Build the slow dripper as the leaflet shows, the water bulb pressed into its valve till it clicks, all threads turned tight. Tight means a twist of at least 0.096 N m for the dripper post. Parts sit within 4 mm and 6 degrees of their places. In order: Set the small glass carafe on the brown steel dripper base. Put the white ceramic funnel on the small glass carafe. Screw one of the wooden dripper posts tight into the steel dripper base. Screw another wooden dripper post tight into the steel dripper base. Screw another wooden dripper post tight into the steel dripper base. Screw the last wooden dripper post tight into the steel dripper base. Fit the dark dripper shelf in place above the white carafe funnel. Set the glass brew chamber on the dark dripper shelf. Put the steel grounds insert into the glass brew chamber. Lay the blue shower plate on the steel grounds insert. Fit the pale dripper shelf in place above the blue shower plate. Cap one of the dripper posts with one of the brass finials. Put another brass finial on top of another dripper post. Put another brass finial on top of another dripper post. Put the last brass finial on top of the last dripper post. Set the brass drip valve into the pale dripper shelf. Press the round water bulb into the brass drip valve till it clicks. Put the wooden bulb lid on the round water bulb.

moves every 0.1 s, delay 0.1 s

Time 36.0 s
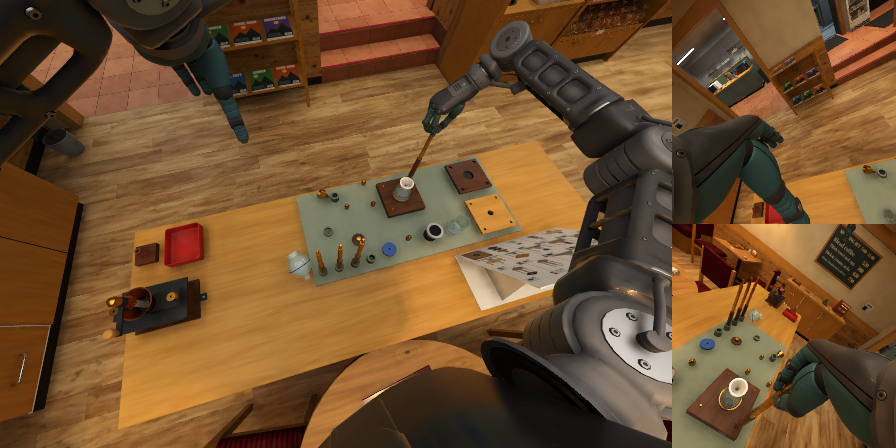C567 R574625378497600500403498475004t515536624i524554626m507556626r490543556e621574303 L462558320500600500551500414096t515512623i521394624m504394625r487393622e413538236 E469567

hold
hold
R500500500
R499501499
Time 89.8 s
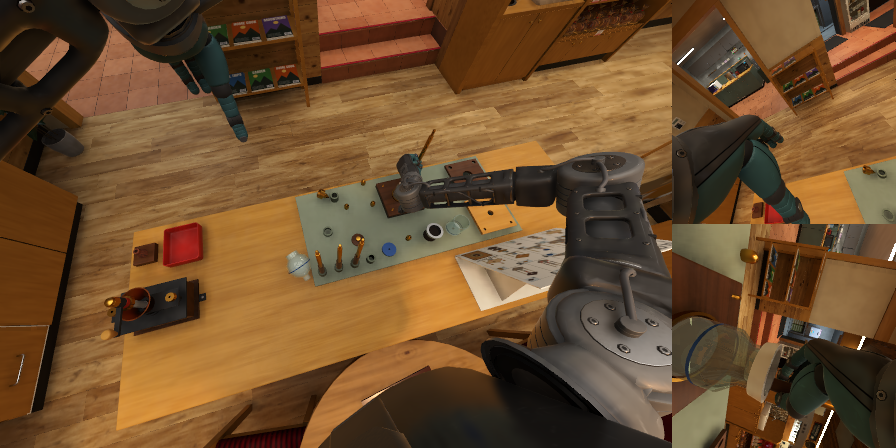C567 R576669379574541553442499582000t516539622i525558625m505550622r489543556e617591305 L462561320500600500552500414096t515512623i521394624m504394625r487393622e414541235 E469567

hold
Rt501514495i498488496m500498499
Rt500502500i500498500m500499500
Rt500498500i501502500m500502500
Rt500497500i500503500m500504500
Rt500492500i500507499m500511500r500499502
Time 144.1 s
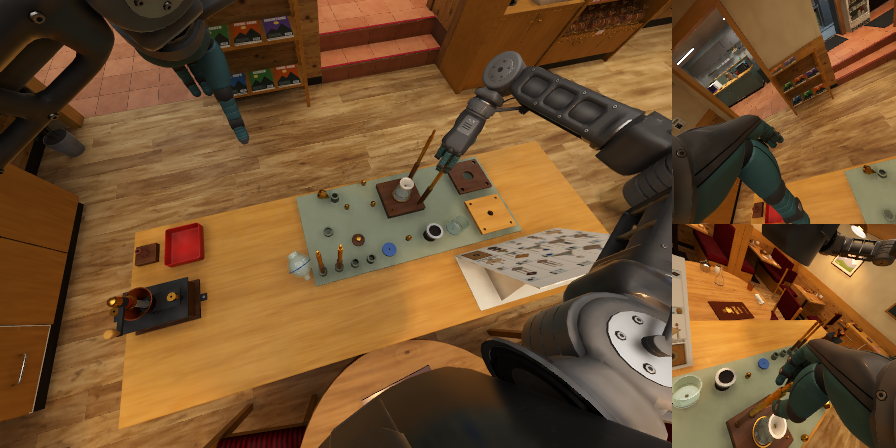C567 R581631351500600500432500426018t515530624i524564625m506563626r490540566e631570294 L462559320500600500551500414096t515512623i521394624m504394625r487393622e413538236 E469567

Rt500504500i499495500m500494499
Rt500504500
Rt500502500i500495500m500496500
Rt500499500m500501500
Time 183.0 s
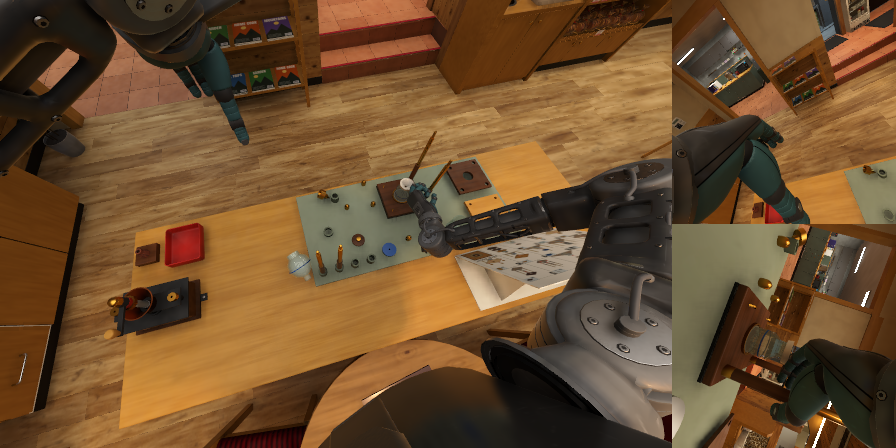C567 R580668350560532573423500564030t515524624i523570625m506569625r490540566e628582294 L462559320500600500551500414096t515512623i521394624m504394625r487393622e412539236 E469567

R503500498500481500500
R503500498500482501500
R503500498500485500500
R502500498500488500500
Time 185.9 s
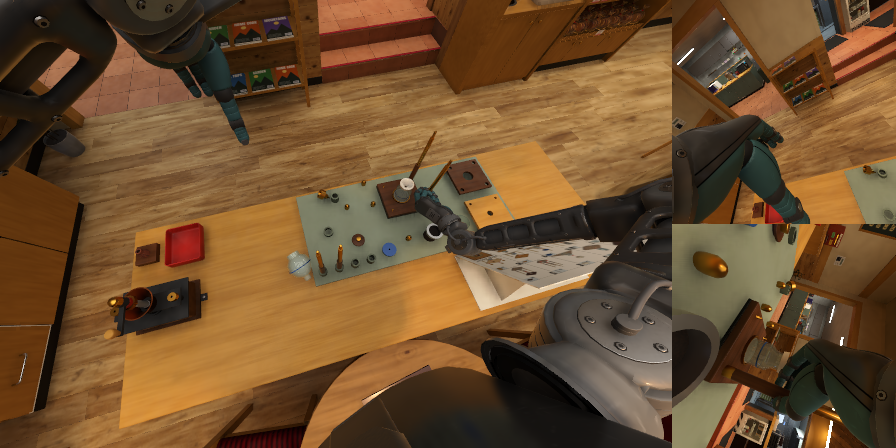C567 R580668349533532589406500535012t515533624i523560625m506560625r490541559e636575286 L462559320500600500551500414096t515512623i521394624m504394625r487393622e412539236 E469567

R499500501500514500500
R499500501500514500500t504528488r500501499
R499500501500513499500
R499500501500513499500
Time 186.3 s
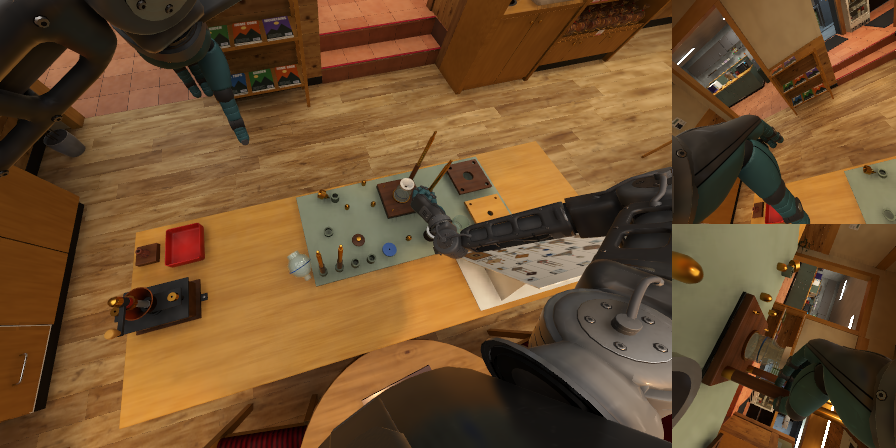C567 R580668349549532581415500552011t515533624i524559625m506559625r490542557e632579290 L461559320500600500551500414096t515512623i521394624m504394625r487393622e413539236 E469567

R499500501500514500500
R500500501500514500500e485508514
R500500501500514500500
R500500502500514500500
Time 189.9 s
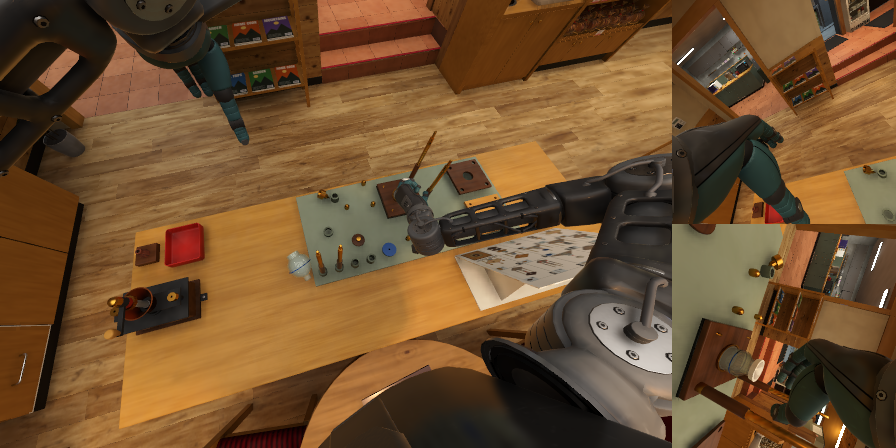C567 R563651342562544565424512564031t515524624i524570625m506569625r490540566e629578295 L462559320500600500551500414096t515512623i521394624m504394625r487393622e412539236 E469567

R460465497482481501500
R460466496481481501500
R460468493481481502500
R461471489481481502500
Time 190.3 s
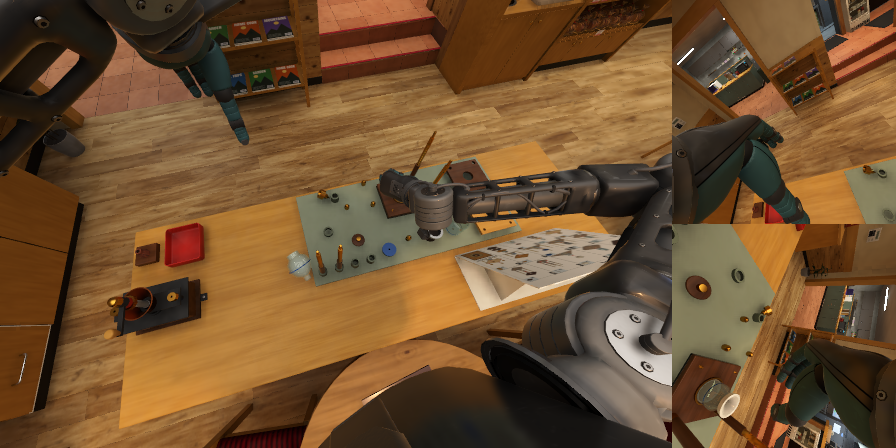C567 R545636341543562566410524536031t515524624i524570625m506569625r490540566e632572292 L462559320500600500551500414096t515512623i521394624m504394625r487393622e412539236 E469567

R464475484480480501500
R466477481480480501500
R468481476480480501500
R469485472480480501500e484493516 Le500500500
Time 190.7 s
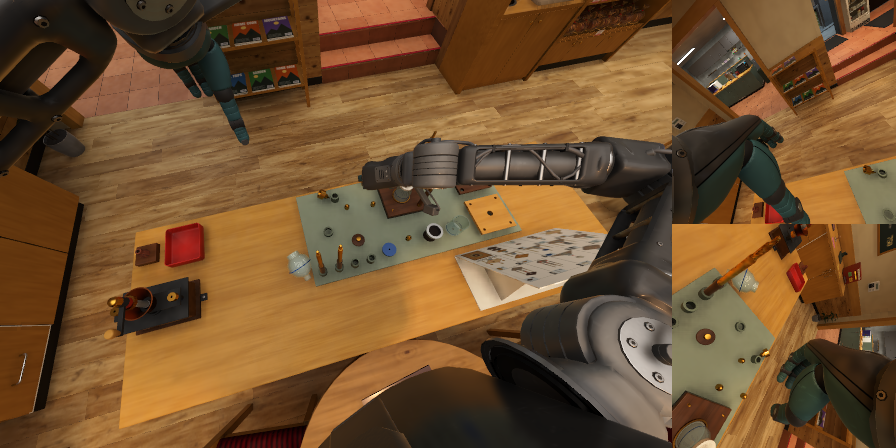C567 R529625335523580556404527501031t515524624i524570625m506569625r490540566e629570296 L462559320500600500551500414096t515512623i521394624m504394625r487393622e412539236 E469567

R471490467480480501500e483494517
R474493463480481501500e481497517
R476498458480481501500e481500517
R478501456480481501500e479501516
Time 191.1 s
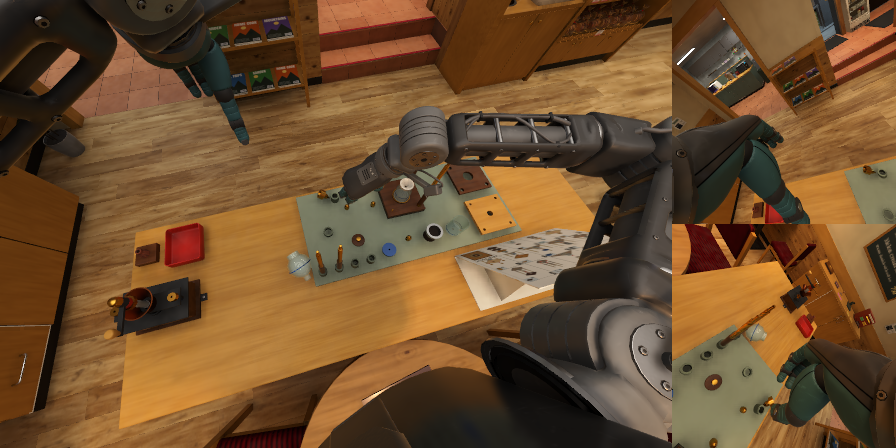C567 R516621320508593536408521466031t515524624i524570625m506569625r490540566e621568303 L462559320500600500551500414096t515512623i521394624m504394625r487393622e412539236 E469567

R480502455481481501500e477502516
R481503456482482501500
R485504463485486501500
R489503473489490500500
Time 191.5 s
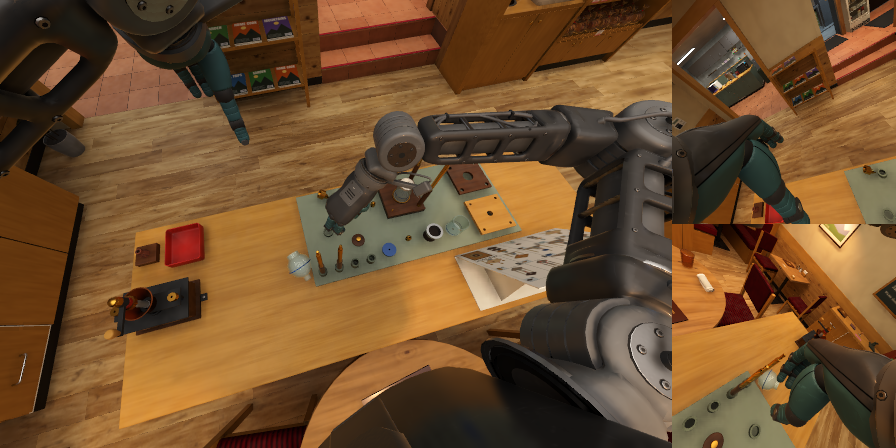C567 R506622301500599510421506439031t515524624i524570625m506569625r490540566e612569310 L462559320500600500551500414096t515512623i521394624m504394625r487393622e412539236 E469567

R494501486494494500500
R498500495
hold
hold
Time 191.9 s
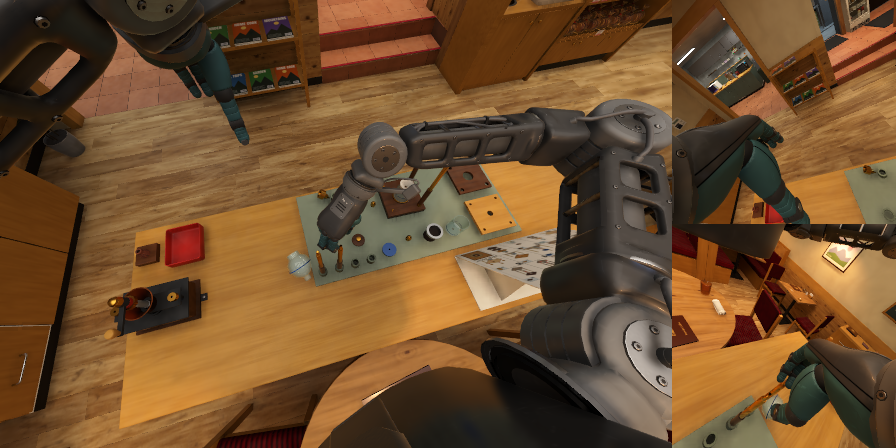C567 R503622293499600500428499431031t515524624i524570625m506569625r490540566e607570313 L462559320500600500551500414096t515512623i521394624m504394625r487393622e412539236 E469567

hold
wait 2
R500510498t501503500m500499500
R501520495t501512497i499496499m500494498r500500498
R501525494t501505499i499499500m500498499r500501500
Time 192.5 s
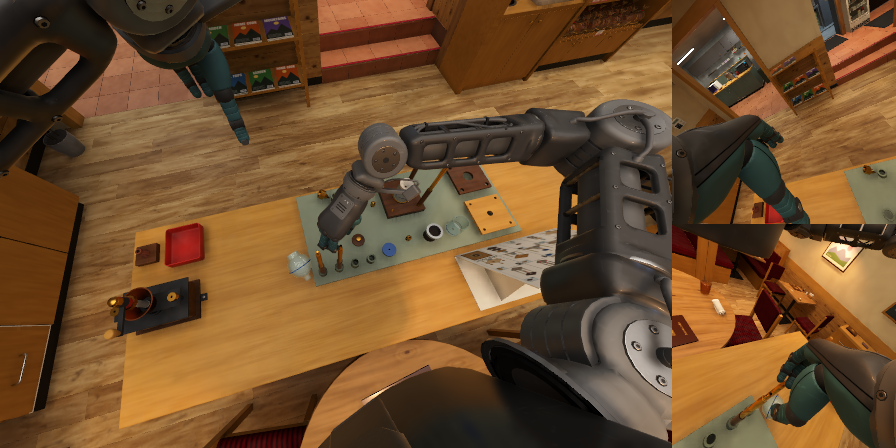C567 R503624293499600500428499431030t515524624i524570625m506569625r490540566e607571312 L462559320500600500551500414096t515512623i521394624m504394625r487393622e412539236 E469567

R501526497t501513497i499494499m500494498r500500498
R500525499t499494502i500501501m500503501r500500501
R500521499
R500512499t499491502m500504502
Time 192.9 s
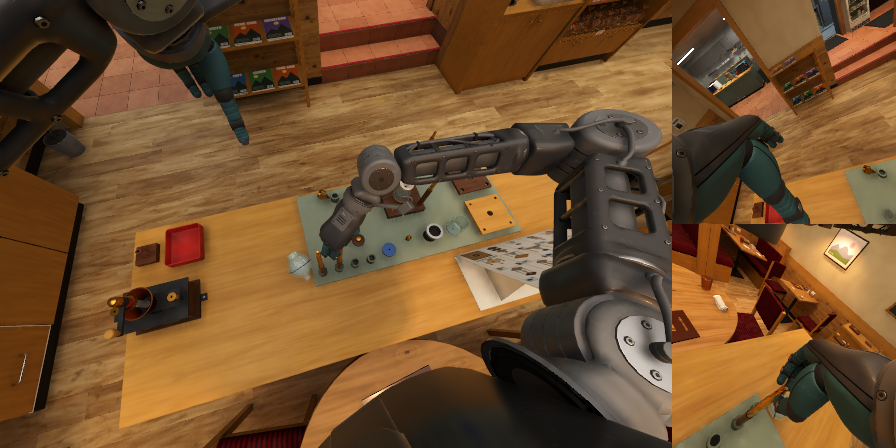C567 R503634291499600500428499431015t516534622i523566624m506564624r490540565e607575312 L462559320500600500551500414096t515512623i521394624m504394625r487393622e412539236 E469567

hold
R500501500
hold
R500500500t500505500i500496500m500495500
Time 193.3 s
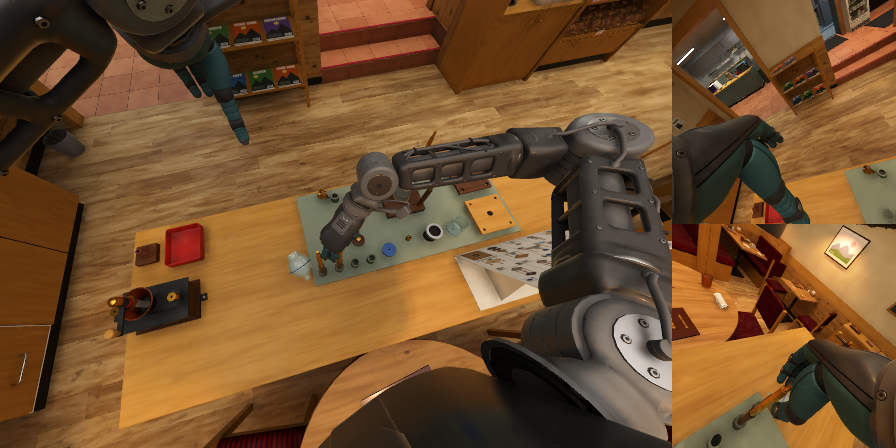C567 R503638291499600500428499431027t515526624i523568625m506568625r490540566e607576312 L462559320500600500551500414096t515512623i521394624m504394625r487393622e412539236 E469567

hold
Rt500505500i500495500m500494500
Rt500504500i500495500m500494500
Rt500504500i500495500m500494500
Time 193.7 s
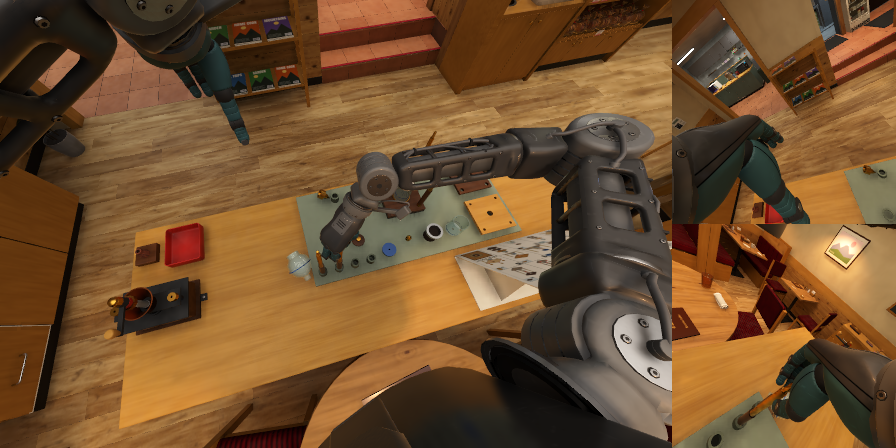C567 R503638291499600500428499431018t515530624i523564625m506563626r490540566e607576312 L462559320500600500551500414096t515512623i521394624m504394625r487393622e412539236 E469567

Rt500504500i500495500m500494500
Rt500504500i500495500m500494500
Rt500504500i500495500m500494500
Rt500499500i500495500m500500499
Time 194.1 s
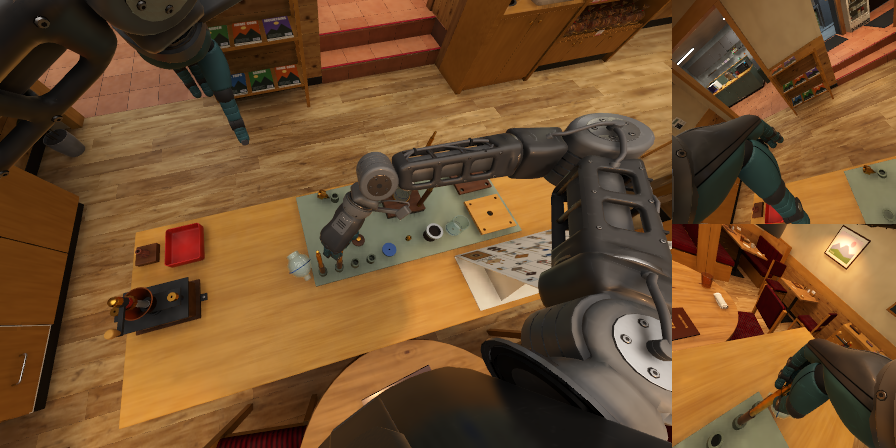C567 R503638291499600500428499431008t515534625i523558625m506556626r490540566e607576312 L462559320500600500551500414096t515512623i521394624m504394625r487393622e412539236 E469567

Rt500504499i500499499m500497498
Rt501509497i499498498m500496497r500500499
Rt501511497r500500497
Ri499497499
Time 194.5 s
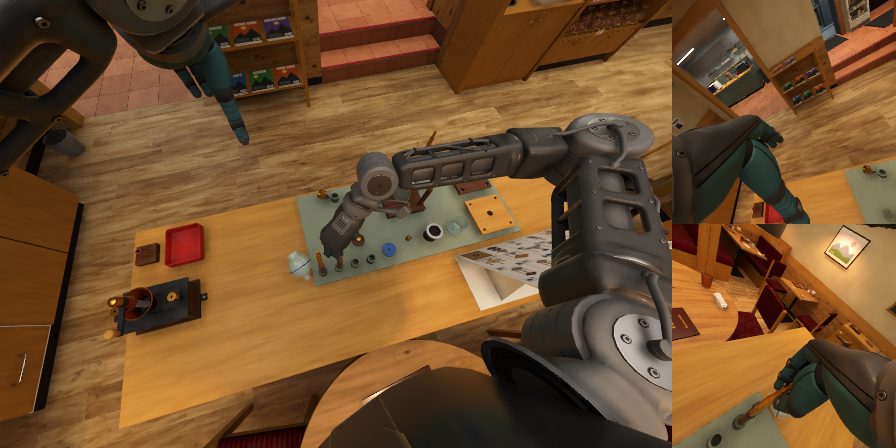C567 R503638291499600500428499431006t515535625i524556625m507555625r490540566e607576312 L462559320500600500551500414096t515512623i521394624m504394625r487393622e412539236 E469567

Rt501508498r500500497
R500498500i499495499m499495499r500500497
R500486500e502493500
R500472501r500500497e503488500
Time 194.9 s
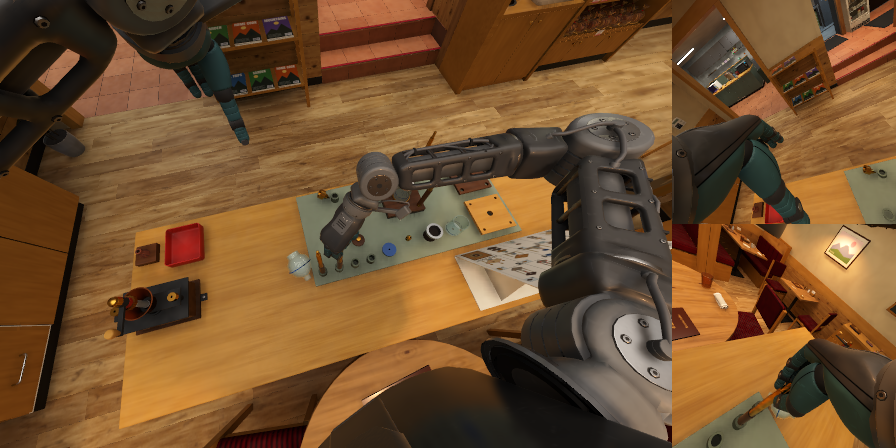C567 R503637291499600500428499431005t515536624i523557625m507555625r490540562e607576312 L462559320500600500551500414096t515512623i521394624m504394625r487393622e412539236 E469567

R502462504e504485499
R505460509t500509497m500497498r500501497
R511469520t500510497
R517482532t500511496i499495498m500496498r500501498
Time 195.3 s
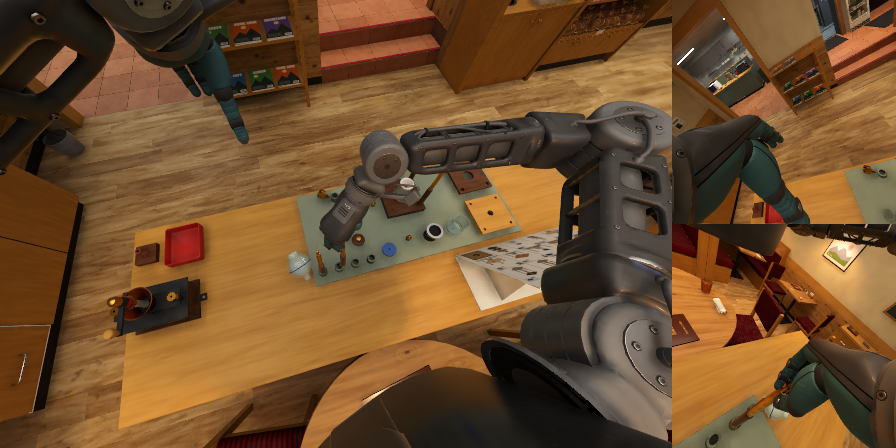C567 R504623293499600500428499431005t515535624i523557626m506554626r490541558e609570312 L462559320500600500551500414096t515512623i521394624m504394625r487393622e413539236 E469567

R523493541499501500500t501511496i499494498m500495498r500501499
R526499546r500501499
R527502548r500501499
R527502549500500500500
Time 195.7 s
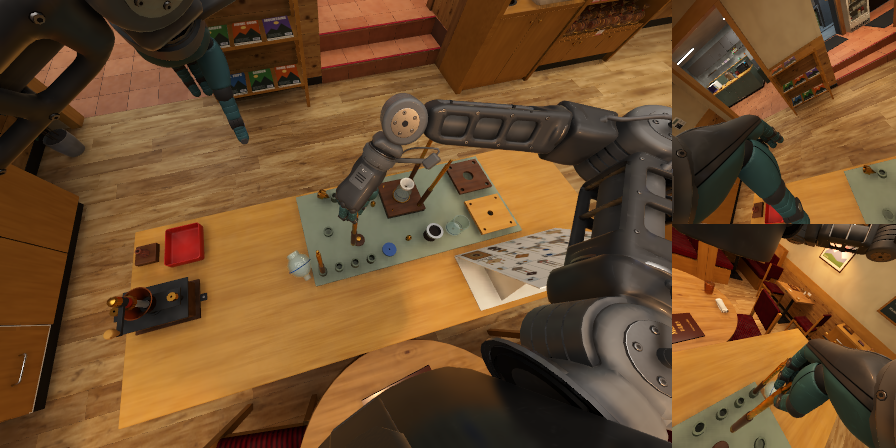C567 R513618309498600499427498431004t515536624i524557626m506554626r490542556e615569307 L462559320500600500551500414096t515512623i521394624m504394625r487393622e413539236 E469567

R526502549e505497497
R526502548
R527501549
R527502548500501500500
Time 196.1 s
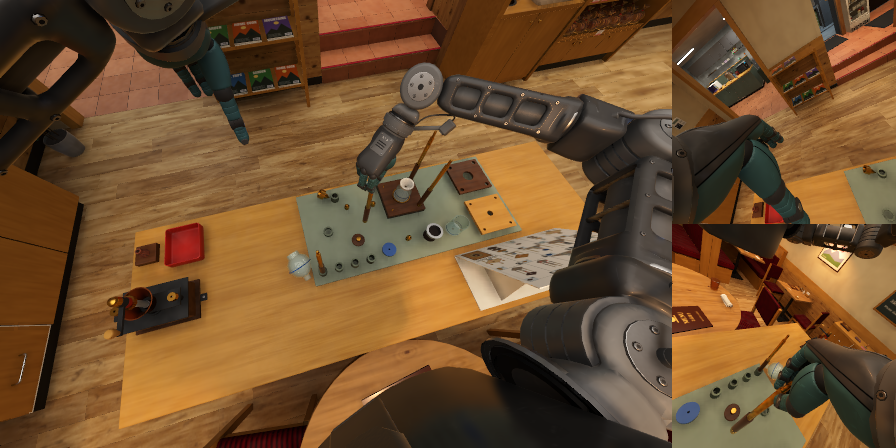C567 R525619329498600499427498431004t515536624i524557626m506554626r490543556e618569306 L462559320500600500551500414096t515512623i521394624m504394625r487393622e412539236 E469567

R526502548
R526501548
R526502549
R526502548e483498511
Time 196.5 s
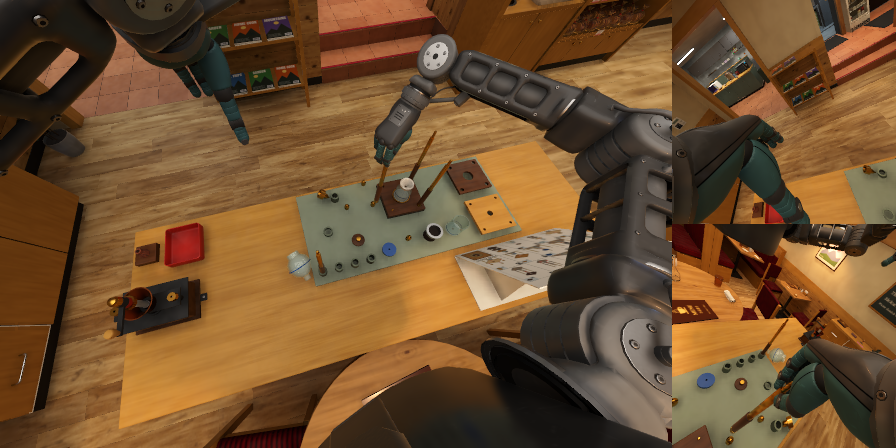C567 R537620350497600499427497432004t515536624i524557626m506554626r490543556e615570308 L462559320500600500551500414096t515512623i521394624m504394625r487393622e412539236 E469567

R523502542
R519504535501500500500
R512512522
R506516511
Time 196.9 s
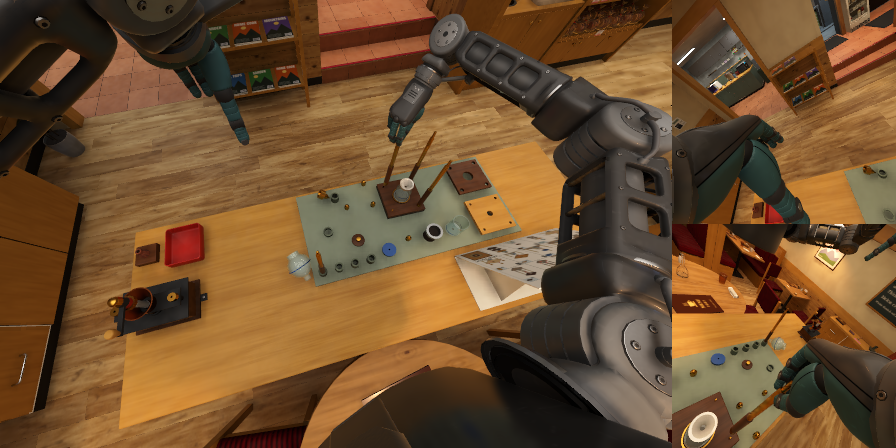C567 R547622368497600499427497432004t515536624i524557626m506554626r490543556e608571312 L462559320500600500551500414096t515512623i521394624m504394625r487393622e412539236 E469567

R502512503
hold
hold
hold
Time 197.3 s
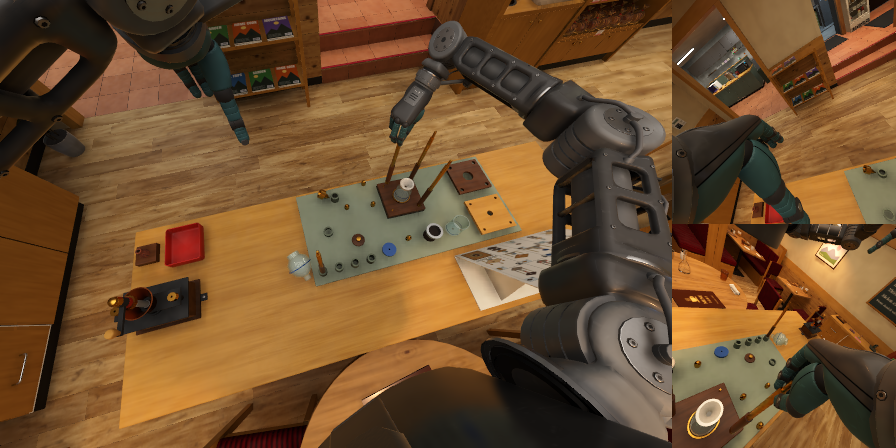C567 R549626371497600500427498432004t515536624i524557626m506554626r490543556e606572313 L462559320500600500551500414096t515512623i521394624m504394625r487393622e412539236 E469567

Rt500510497i499493497
hold
hold
R500501501499500501500
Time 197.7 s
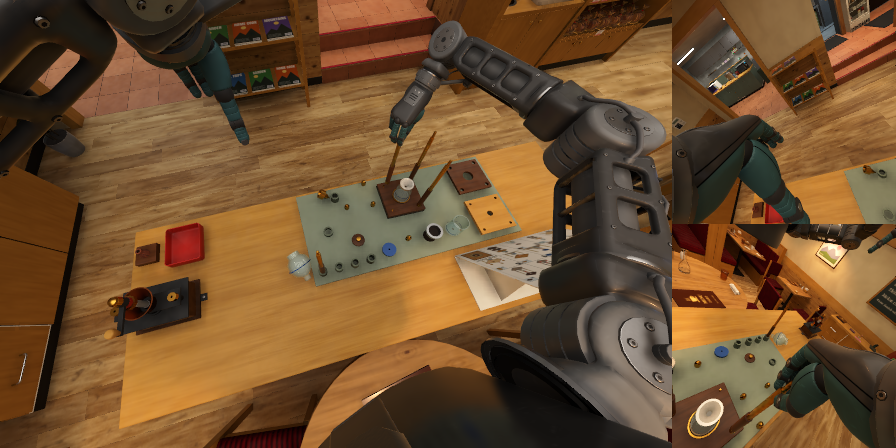C567 R548626371497600500427498432004t515536624i524556625m506554626r490543556e606572313 L462559320500600500551500414096t515512623i521394624m504394625r487393622e412539236 E469567

R500502501498500501500
R500502501497500501500
R500502501498500501500
R500502501499500501500
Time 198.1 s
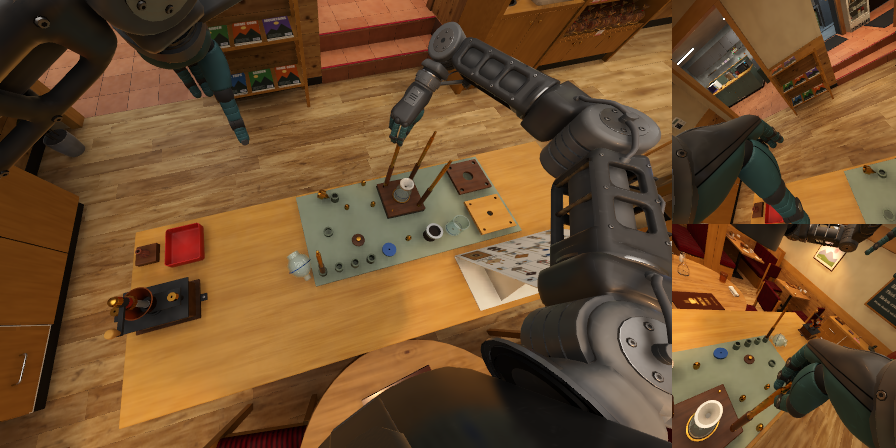C567 R548627371496600497427495432003t515536624i524556625m506553626r490543556e605573314 L462559320500600500551500414096t515512623i521394624m504394625r487393622e412539236 E469567

R500501500499500501500
R500500500499500501500
R500500500499500501500
hold
